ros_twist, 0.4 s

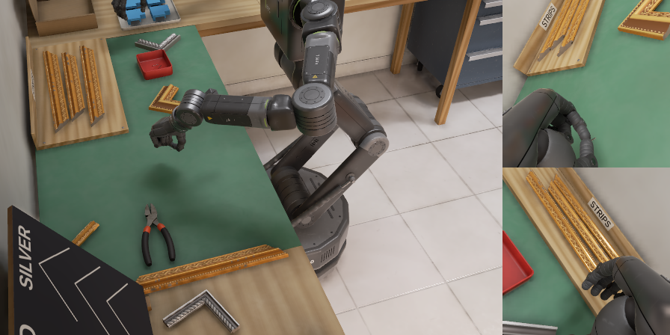R 454 -375 143, 0 0 -100, 90 43 0, 60, tips 15 9 124, 21 84 126, 4 84 125, -13 85 121, -28 87 109. L 459 269 55, 0 1 -100, -63 78 1, 0, tips 18 -39 106, 19 -50 107, 6 -45 65, -10 -42 57, -22 -41 52. Base. Camera 604 1477 1109, -22 -70 -69, -95 30 0

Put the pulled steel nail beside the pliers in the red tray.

right_twist: {linear: {x: 0.000, y: -0.001, z: -0.001}, angular: {x: 0.00, y: 0.00, z: 0.00}}
right_gripper: {position: 0.060}
right_thumb: {thumb_x: 0.000, thumb_y: 0.000, thumb_z: 0.000}
right_index: {index_x: 0.000, index_y: 0.000, index_z: 0.000}
right_middle: {middle_x: 0.000, middle_y: 0.000, middle_z: 0.000}
right_ring: {ring_x: 0.000, ring_y: 0.000, ring_z: 0.000}
right_little: {little_x: 0.000, little_y: 0.000, little_z: 0.000}
left_twist: {linear: {x: -0.014, y: -0.248, z: 0.005}, angular: {x: 0.00, y: 0.00, z: -0.03}}
left_gripper: {position: 0.000}
left_thumb: {thumb_x: 0.000, thumb_y: 0.000, thumb_z: 0.000}
left_index: {index_x: 0.000, index_y: 0.000, index_z: 0.000}
left_middle: {middle_x: 0.000, middle_y: 0.000, middle_z: 0.000}
left_ring: {ring_x: 0.000, ring_y: 0.000, ring_z: 0.000}
left_little: {little_x: 0.000, little_y: 0.000, little_z: 0.000}
cmd_vel: {linear: {x: 0.000, y: 0.000}, angular: {z: 0.000}}
